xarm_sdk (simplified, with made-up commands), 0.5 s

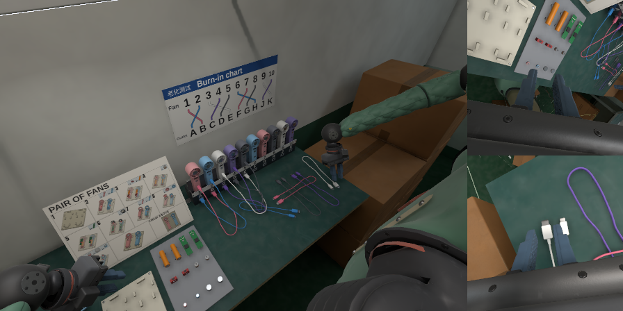R 466 -399 52, -46 11 -88, 23 97 0, 24. L 486 513 255, 14 -48 -87, 24 -83 50, 24. Base. Camera 122 372 842, 64 -40 -66, -57 -82 -5
right.set_servo_cartesian([466.5, -398.8, 52.3, -179.9, -27.9, 166.5])
right.set_gripper_position(185)
left.set_servo_cartesian([486.0, 513.5, 254.8, 150.0, 0.0, 16.4])
left.set_gripper_position(185)
base.move(0.0, 0.0, 0.0)

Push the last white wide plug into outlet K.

right.set_servo_cartesian([466.2, -402.9, 20.3, -179.9, -27.9, 166.6])
left.set_servo_cartesian([486.0, 513.2, 255.0, 149.9, -0.1, 16.4])
